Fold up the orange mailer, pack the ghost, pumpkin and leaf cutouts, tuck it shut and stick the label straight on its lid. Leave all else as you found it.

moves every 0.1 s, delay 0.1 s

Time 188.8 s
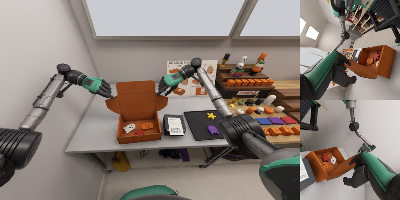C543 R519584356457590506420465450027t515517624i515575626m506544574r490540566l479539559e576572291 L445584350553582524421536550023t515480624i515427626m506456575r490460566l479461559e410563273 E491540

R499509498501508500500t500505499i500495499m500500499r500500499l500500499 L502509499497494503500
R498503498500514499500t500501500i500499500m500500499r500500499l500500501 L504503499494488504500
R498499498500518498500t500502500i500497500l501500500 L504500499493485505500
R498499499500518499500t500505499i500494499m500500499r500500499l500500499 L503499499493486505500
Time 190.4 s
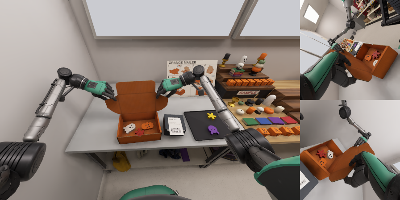C543 R518588356462591518409468473023t515520624i515573625m506543574r490540566l479539560e581579283 L446588349541588524410534528023t515480624i515427626m506456575r490460566l479461559e413572269 E491540

R500500499 L500500500
hold
hold
L500499500
L500499500500499501500
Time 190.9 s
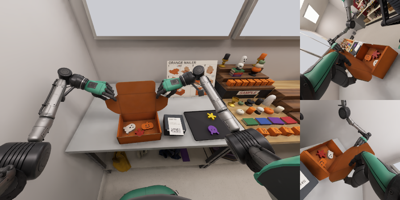C543 R518588355462591518409468473023t515520624i515573625m506543574r490540566l479539560e581579282 L446588350541588524410534528023t515480624i515427626m506456575r490460566l479461559e414572269 E491540

R500499498499505500500 L501499498500494501500
R499498496498512499500 L502499496499487501500
R498498494498516498500 L503499494498482501500e498522477
R498498493498517498500 L503499493497480502500
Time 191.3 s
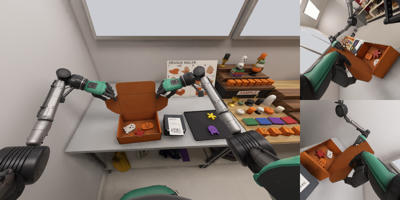C543 R518588354465592520407468484023t515520624i515573625m506543574r490540566l479539560e584581279 L446588349536589527407533517023t515480624i516427626m506456575r490460566l479461559e413577263 E491540

R497499493497517499500 L504499493496480502500i499500500
R497499494496517500500 L504498493495481501500
R497499495495517500500 L504498493494481500500
R497499495495517500500 L504499494493481500500
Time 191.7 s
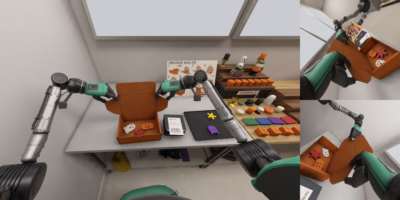C543 R517587352472593523405469508024t514519624i515573625m506543574r490540566l479539560e586584273 L447587346526592530406531488024t514481624i515427626m506456575r490460566l479461559e412583255 E491540

R497499495495516500500t501502500 L505499494493481499500t502498500
R497499494495516501500 L506499494494481498500
R496499494494517502500 L506499494494481498500t503497500
R496499495494517502500t502503501i499500500 L506499495494481498500
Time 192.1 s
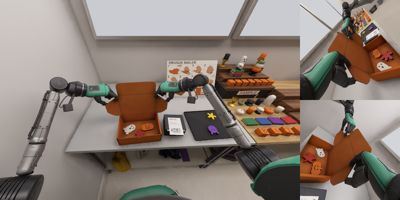C543 R516587350476595521410470532025t514519624i515573625m506543574r490540566l479539560e587586269 L449587344520594527413530461024t514481624i515427626m506456575r490460566l479461559e412587249 E491540

R495499495494516503500 L506499495494481497500
R495499496495516504500t503503500 L506499496495481496500t503496500i499499499
R495500496495516504500 L507499496495481495500
R495500496494516504500t504503499 L507499497495482494500t503496500
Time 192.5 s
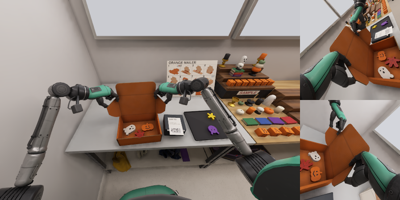C543 R514587348476595519422470554024t514519625i515573625m506543574r490540566l479539560e586589265 L451587342518595525429530437024t514481625i515427625m506456575r490460566l479461559e414591244 E491540

R495500496494515505500t504503500 L507499497495482494500e513509493
R495500497494515505500t504503500 L507500497495482494500i500501501
R495500497495515506500 L507500497495482493500t502495499i501501500
R495500497495515507500 L507500498495482492500t501499500i501501501
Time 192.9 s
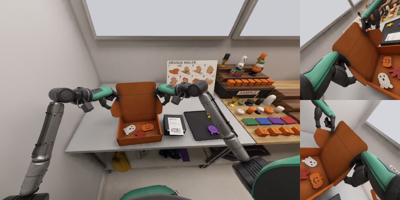C543 R512587347474595516438470572022t515521625i515573625m506543574r490540566l479539560e582592262 L453587341520595523450530419024t515480625i514426625m506456575r490460566l479461559e419594241 E491540

R496500497495515508500 L506500498495483491500
R496501498495514509500e483511487 L506500499496484489500t501500500
R495501498495514509500i501501500 L506500499497484488500
R494501498495514509500t503500499 L506501499498484488500e509506489
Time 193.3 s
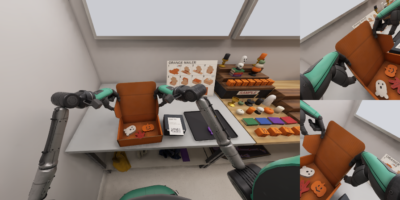C543 R510587346466592516458469585021t515522625i515573625m506543574r490540566l479539560e576596257 L456587340528593523475530408024t514480625i515427626m506456575r490460566l479461559e426598238 E491540

R490501496496511508500i500501500 L510501499498488490500t503499500e504504492
R485500495498507505500t502498500 L516500499499492494500e507503496
R487500497499503502500 L515500500499496497500t503499500
R493500499 L508500500
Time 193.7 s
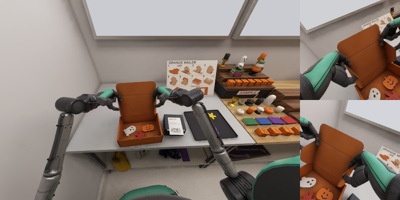C543 R506587345459590518473470591022t515522624i515573625m506543574r490540566l479539560e571599254 L461587340535590526494530405023t514480624i515427626m506456575r490460566l479461559e428599235 E491540

Rt502499500 Lt503499500
Rt502499500
Lt504500500
R502501500500497499500t502494500i500505500 L498500500500503501500t503503500i499497500
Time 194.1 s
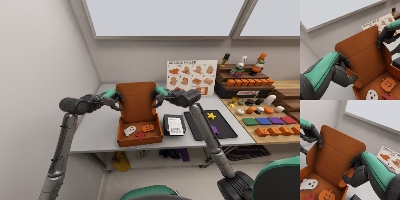C543 R505587345459590517473470591023t515521624i515573625m506543574r490540566l479539560e570599254 L462587340536590526494530405022t515479624i515427626m506456575r490460566l479461559e428599236 E491540

R508502502501491498500t502493500i500506500 L492501500501509503500t503505500i500495500
R513502504502485496500i499506500 L486501501501515504500t502506500
R513501505502482495500t501496501 L486501502501518505500t501505500
R511500505502481496500t500498501i500501500 L488500502501519504500
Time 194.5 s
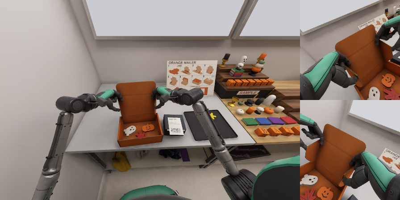C543 R509588345461591513458470586032t517514624i515579625m506543574r490540566l479539560e577595258 L458587340535591521479530407030t517484624i515423626m506456575r490460566l479461559e421596238 E491540

R508500504502481497500i500499500 L491500502501519503500
R505500504502481498500t499504500i501497500 L493500502502519503500t500501500
R504499504502481498500t499509499i501493499m500500498r500500498l500500498 L495500503502519503500t499500500
R504499504502481498500t499514498i501489499m500500497r500500497l501500497 L495500503502519503500t499499500
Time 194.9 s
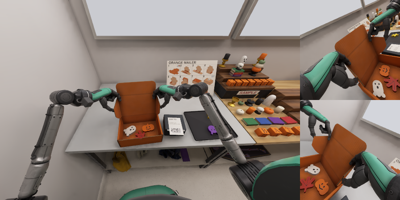C543 R512588347462593505436470570032t516513625i515577625m506543574r490540566l479539560e583591265 L455587340535593514453531417032t517487624i515422626m506456575r490460566l479461559e415592243 E491540

R504499504502482498500t499501500i499502500m500500501r499500500l501500500 L495500503502518503500t499498500
R504500504503482498500m500500502r500500501l500500501 L495500503501518503500t499498500
R503500503503481498500t500493501m500500502r500500502 L495499503501519503500t499498500
R503497503502481498500t500497500i500502500l500500501 L495497503502519503500
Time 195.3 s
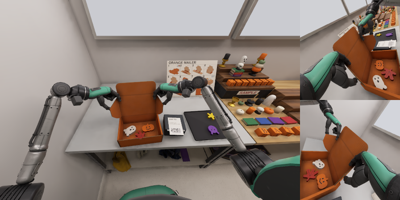C543 R514588348465594499419470550028t515518625i515577625m506543574r490540565l479539559e583586271 L452587341534594507432530433031t516485624i515422626m506456575r490460566l479461559e412586251 E491540

R503491504502483498500 L495491503502517502500
R503484504502486498500 L496484503501514502500
R501478503 L498477502
R500478502 L500478502
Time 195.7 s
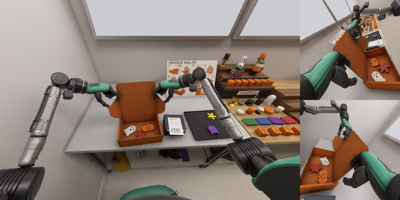C543 R515583349468595495409471529030t515516624i515578625m506543574r490540566l479539560e582581279 L451583342532595502418529451030t515485624i515422626m506456575r490460566l479461559e411580258 E491540

R500486501 L500487500500500500500
R500495500500500500500
L500500500
hold
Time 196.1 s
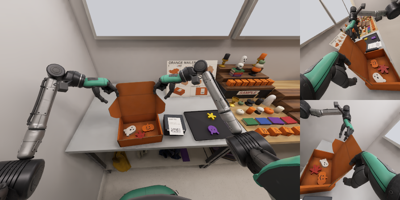C543 R515578350469595495409471529030t515516624i515578625m506543574r490540566l479539560e582580281 L451578343532595502417529452030t515485624i515422626m506456575r490460566l479461559e411579260 E491540

hold
R507502501495505501500t500503500i500499500 L496502499495494497500t500499500i500503499
R514504503489510503500t500502500 L493505499491489494500i500502499
R516506505487513504500t501507500i501495500m500500499r500500499l500500499 L491507500489486493500t500494499i500506499m500500499r500500499
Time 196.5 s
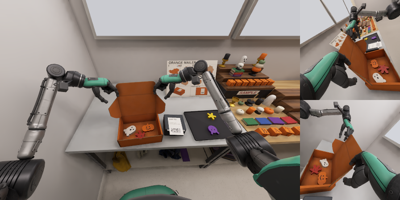C543 R517579350467594492410472534029t515517624i515577625m506543574r490540566l479539560e583580280 L450579342534594499421529446029t515484624i515424625m506456575r490460566l479461559e411580258 E491540

R512507506487513504500t501510499i501490499m500500497r500500497l500500497 L491507502489486493500t500498500i500501500r500500501
R507508506487512504500t500500499i500500501m499500500r499500500l501500500 L492508503488487494500i500501500r500500501
R504509506487512504500t500503500i500497500m500500501r500500501l500500501 L493509504488487494500t500494500i500506500m500500499r500500499l500500499
R502511505487512503500t499496500i499502500 L496510503488486494500t500499500i499500500m500500501r500500499l500500501
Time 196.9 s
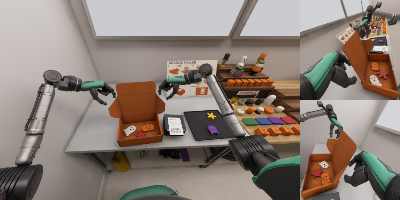C543 R521582352459589481420475555021t516522624i515573626m506543573r490540565l479539558e583582278 L447582343544589491435525428025t515482624i516426625m506456574r490460566l479461559e411582256 E491540

R501513504487513503500 L497511502488486493500t500493499i500506499m500500499l501500500
R500513504487513503500t500498500 L498511502489487493500t500501500i500498500m500500501r500500501
R500513504487512503500 L499512503489487494500
R500512504487512503500 L499512502488486494500e507508494
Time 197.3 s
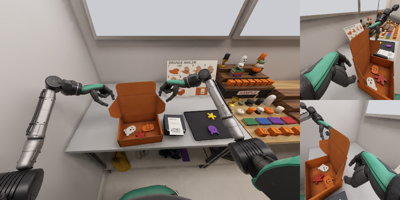C543 R521587354451582472433484572023t515520624i515573625m506543574r490540566l478539560e583584276 L446586344555582487453517413019t515477624i515429625m506457574r490460566l479461559e412585254 E491540

R499510502488512503500 L500511501489487494500
R494505497495508503500 L507507498495492496500
R488501492502503502500 L515502496502497499500
R485499489506500501500 L518499493506500501500
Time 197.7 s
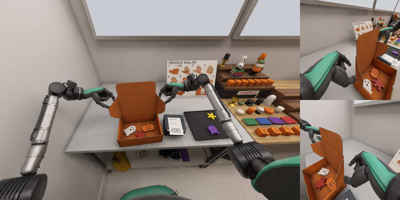C543 R519590354443576470443490582023t515520624i515573625m506543574r490540566l478539560e582586272 L448590344563577486467510406022t515479624i515427625m506457574r490460566l479461559e415588250 E491540

R485499488507500501500e495510487 L518499492507500501500
R486499487508500501500 L518499491508500501500t500501500
R487500485510500501500 L517500489509500501500
R489501483511500501500 L516501486511500501500
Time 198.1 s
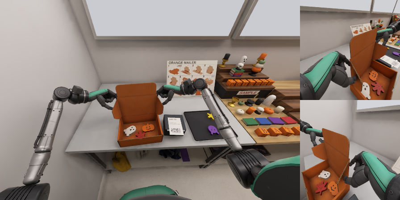C543 R513590349442579478444481580023t515520624i515573625m506543574r490540566l478539560e581591266 L455590341561579494467519407024t515481624i515427625m506457574r490460566l479461559e417592244 E491540

R491502482511500502500 L514502484512501501500
R495504480514500502500 L510504482514501501500t501495500i500503500
R500506479517500503500 L506506480517500502500t501489499i501509499m500500497r500500497l500499498
R503508479518499503500 L504508479518500501500t502484497i502514497l500500497
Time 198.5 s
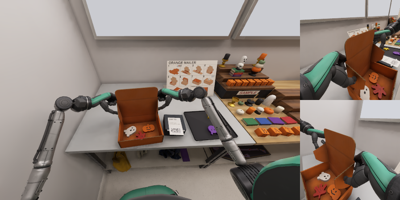C543 R510591342440580493444465575024t515520624i515573625m506543574r490540566l478539560e582595254 L460591335560580509466535413023t515480624i515427625m506457574r490460566l479461559e420597232 E491540

R503509479518499504500t501501501 L503508479519501501500t501488498i501512498m500500497r500500497
R503510480518499504500 L503510480518502500500t501493499i501508499m500500497r500500497l500500498
R503512482518498505500 L503511482518502500500t500498500i500504500m500500497r500500497l501499498
R502513482517497505500e492505464 L502513483518503500500t500501500i500502500m500500497r500500497l501499498e517504468
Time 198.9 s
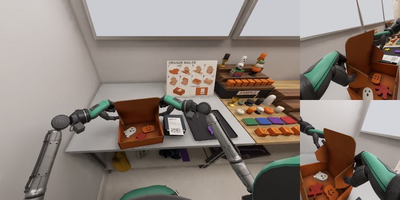C543 R511595335436576513446444562023t515520625i515574625m506543574r490540566l478539560e583597238 L461594328559576529464556425014t515473624i516432625m506457570r490460562l479461556e424600216 E491540

R503514483517497505500 L502515483519503500500i500501500m500500497r500499498l500499498
R502516484517497505500 L502516484519503500500t500501500i499500500m500500499l500500499
R502517485518497504500i501499501 L502517485518503500500t500501501i500499500m500500501r499499501l500500501e512499477
R501517486518497504500 L502518487518503500500t500502501m500500502e506498481
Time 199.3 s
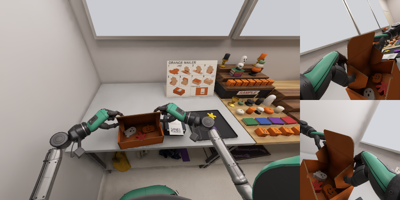C543 R512600328430566528448427544023t514520625i515574625m506543574r490540566l478539560e577599225 L462599321560566546461574444016t515475624i515431625m506457567r490459560l479460554e430600205 E491540

R501518487517498503500t502501499e486501482 L501518488518502501500m500500503r500500502l500501502e504498485
R500515489514498503500e492500488 L501516491515502501500i500499500m500500503r500500502l500501502e504499490
R500511492511498502500i500497499e497499493 L501512494511501501500r500500502e504499495
R500506496 L501506497506501500500m500500502r500500502l500500502e502500498
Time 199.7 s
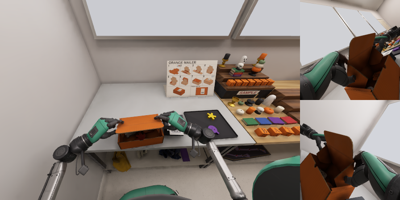C543 R513605324426555540451416525024t515520624i515575626m506543574r490540566l478539560e573599219 L462605317560555558459584464019t514477624i515429625m506457570r490459562l479461556e432599200 E491540

L501503499
Lr500500501
hold
L500498501499500500500m500500501r500500501
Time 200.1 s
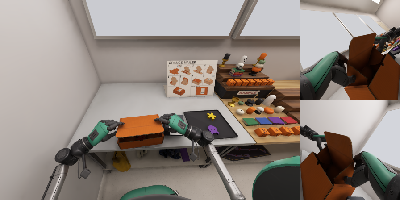C543 R513606323426553541451415522024t515520624i515574625m506543574r490540566l478539560e573599219 L462606317560553560459585467019t514477624i515429625m506457572r490459564l478461558e432599200 E491540

L494488504495497503500t501504500i499496500l501500501
L488478507491494505500t501511500i499489500m500500502r500500502
Rt502501501i501497500 L490474508488491507500t501514500i500485500l500500501
L496476508486490508500t501512500i500488500l500500501
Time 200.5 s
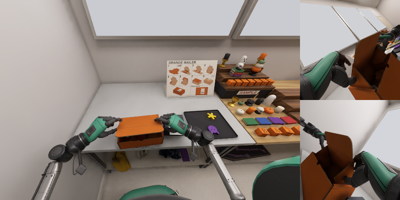C543 R512606323426553541451415522024t515520624i515574625m506543574r490540566l478539560e573599219 L458600319552563557456577454033t515486625i515419625m506457573r490459566l479461559e424597199 E491540

Ri500496500 L503476508485490509500
Ri500496499 L507476509485490509500e487499518
L512479508485490509500e504506526
Ri500496499 L517482507485490509500
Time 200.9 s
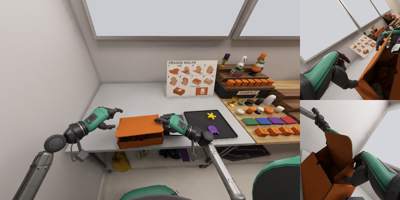C543 R513606324426553541451416522023t516521625i515574625m506543574r490540566l478539560e574599219 L461591322536580548455560434044t515494625i515413625m506457574r490459566l479461559e418597207 E491540

Ri500496499 L522487505484491510500
L525490502484492510500
Rt500500499 L528493499483494510500
Ri500496500 L531494497483496510500
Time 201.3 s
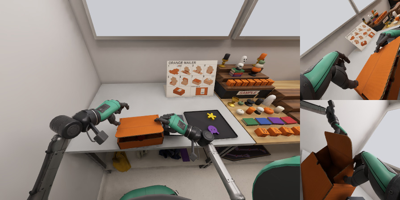C543 R512606324426553541451416522023t516521625i515573625m506543574r490540566l478539560e573599219 L471588322519593531457536418044t515494625i515413625m506457574r490459566l479461559e424600224 E491540

L532495496483498511500e515495554
L533496496482499511500e507487557
Ri501496500 L533497496482500510500e502480559
L530496496483501510500e503475556
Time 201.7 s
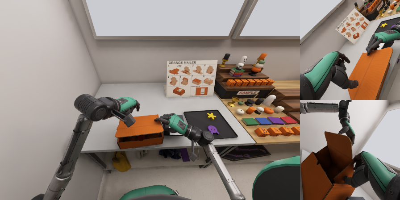C543 R512606323426553541451415522024t515520624i515573625m506543574r490540566l478539560e573599219 L484586320504600507455508411044t515494625i515413625m506457574r490459566l479461559e428595247 E491540

L524497497486501508500e504477545
L518497498490500506500e503480532
Rt500502500i500496499 L510499499494500503500e501488517
L503499499
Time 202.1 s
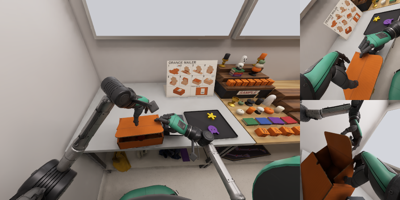C543 R512606323426553541451415522024t515520624i515573626m506543574r490540566l478539560e573599219 L491585318495599491455490411044t515494625i515413625m506457574r490459566l479461559e429587261 E491540

hold
Rt501502501
hold
Lt500501500i501498500m500500502
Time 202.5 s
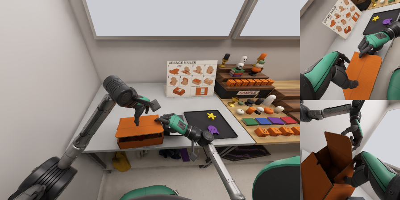C543 R512606323426553541451415522023t515520625i515573625m506543574r490540566l478539560e573599219 L491585318495599491455489411044t515494625i515413625m506457574r490459566l479461559e429587261 E491540

Lt500506501i502493501m499498516r500502507l501501502
Lt500512500i504487500m498481539r499495532l502504516
Lt500515499i505486499m498451547r497466553l498486542
Rt500501499 Lt500512498i504489499m499442534r497443547l493452545
